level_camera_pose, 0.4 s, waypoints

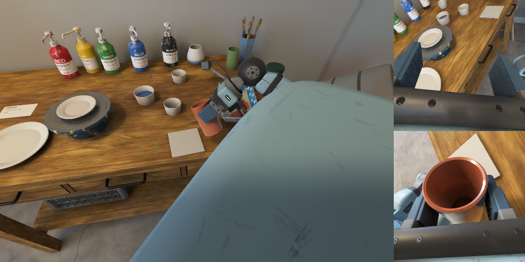R 27 378 425, -71 68 -19, 11 38 92, 61. L -502 232 150, 69 21 70, 58 43 -69, 94. Camera 496, 0 74 68, 100 0 0
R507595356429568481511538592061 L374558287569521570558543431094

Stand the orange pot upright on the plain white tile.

R499595353416553484496523597056
